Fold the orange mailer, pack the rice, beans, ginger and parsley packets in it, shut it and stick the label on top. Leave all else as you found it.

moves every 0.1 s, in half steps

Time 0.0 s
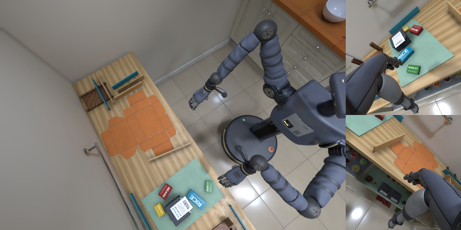C571 R528757356500600500420500440096t515488623i521606624m504606625r487607622l472604602e592651401 L561748247500600500580500560096t515512623i521394624m504394625r487393622l472396602e641720211

hold
R500494500 L500494500
R500480500e502482501 L500480500e500482500
R500462500e500464500 L500462500e500464500
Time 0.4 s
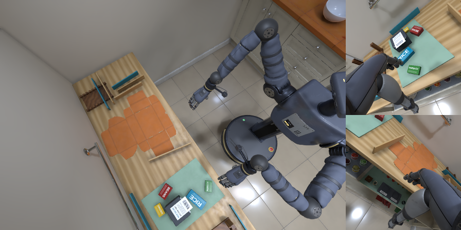C571 R528756356500600500420500440096t515488623i521606624m504606625r487607622l472604602e592650401 L561746247500600500580500560096t515512623i521394624m504394625r487393622l472396602e641719211

R500452500e500454500 L502452501e500454500
R502454501e501456498 L502454501e500456500
R500462500e498460499 L500462500e500460500
R500476500e493470501 L500476500e503472499
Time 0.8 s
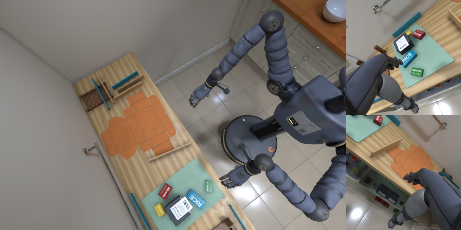C571 R528745356500600500420500440096t515488623i521606624m504606625r487607622l472604602e592640401 L561735247500600500580500560096t515512623i521394624m504394625r487393622l472396602e641709211

Re496488500
hold
hold
hold
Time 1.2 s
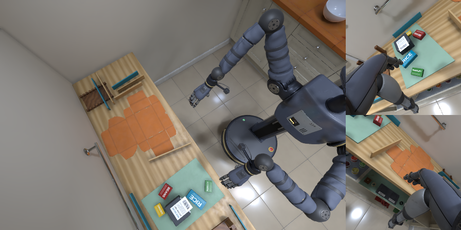C571 R528745356500600500420500440096t515488623i521606624m504606625r487607622l472604602e592639401 L561735247500600500580500560096t515512623i521394624m504394625r487393622l472396602e641708211

hold
hold
R499500497497500501500
R494498493494502504500
R489498491490504507500
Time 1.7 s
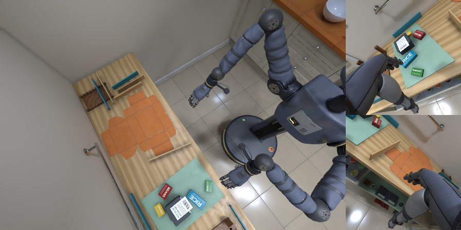C571 R527744355498600497419497441096t515488623i521606624m504606625r487607622l472604602e592639402 L561735247500600500580500560096t515512623i521394624m504394625r487393622l472396602e641708211

R485498489485504509500
R481498485480506511500
R477496483478508514500 L500500500
R473498481476512515500e494552552
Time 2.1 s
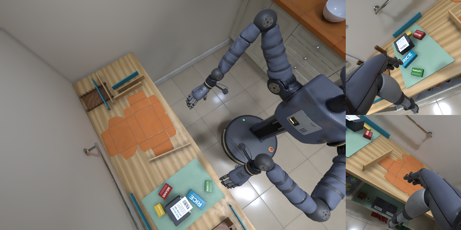C571 R522744351489598482417481447096t515488623i521606624m504606625r487607622l472604602e591646410 L561735247500600500580500560096t515512623i521394624m504394625r487393622l472396602e641708211

R472498479476514515500e492566558
R470500478476516515500e488574556
R470504478476518513500e486582551
R474510475475522511500e482594545
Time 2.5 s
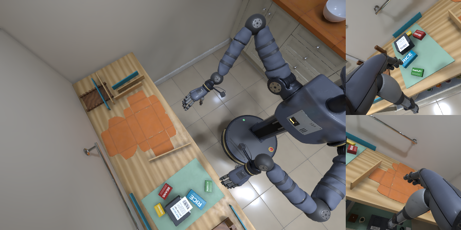C571 R515744346476591467414464463096t515488623i521606624m504606625r487607622l472604602e588662422 L561735247500600500580500560096t515512623i521394624m504394625r487393622l472396602e641708211

R478516470479522508500e478602538
R483522464483520503500e474608528
R490528458488520497500e468610512
R498530451492518494500e468612503
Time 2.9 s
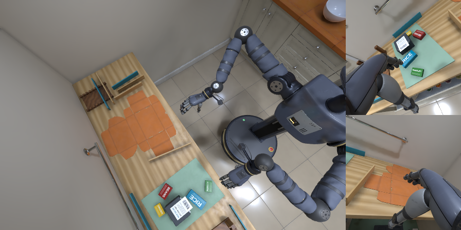C571 R512749338470587461410460482096t515488623i521606624m504606625r487607622l472604602e583685428 L561735247500600500580500560096t515512623i521394624m504394625r487393622l472396602e641708211

R506532443498514490500
R514534436504508486500
R527536431510502483500e459604460
R540530421514496480500e456592447
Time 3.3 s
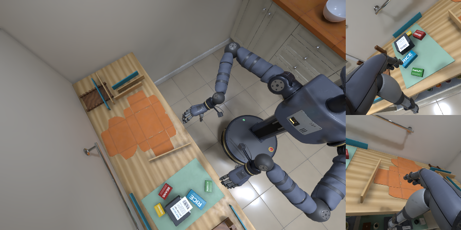C571 R516757323478591466405472485096t515488623i521606624m504606625r487607622l472604602e574708423 L561735247500600500580500560096t515512623i521394624m504394625r487393622l472396602e641708211

R553524416516488479500
R562518416518480480500
R569510419520474480500
R574502424519472482500
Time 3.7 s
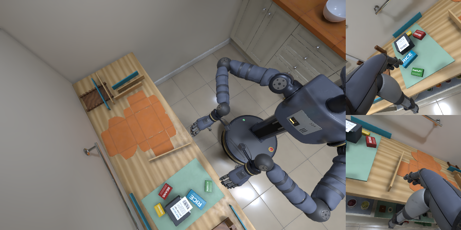C571 R531760306497597477406489467096t515488623i521606624m504606625r487607622l472604602e565724408 L561735247500600500580500560096t515512623i521394624m504394625r487393622l472396602e641708211

R574498433518470484500
R570494442518468489500
R563488454519468491500e479526436
R547488473520474496500e484520447
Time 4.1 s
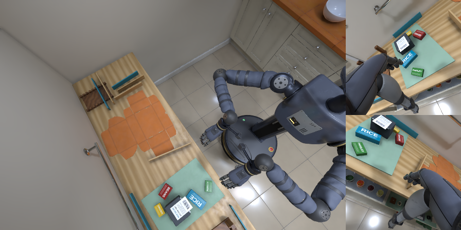C571 R546759295509599492416503445096t515488623i521606624m504606625r487607622l472604602e559731392 L561735247500600500580500560096t515512623i521394624m504394625r487393622l472396602e641708211

R522490495520482500500e490510465
R502492510517490501500e494504480
R493494515513496501500e497500492
R493496510507498503500e499502497
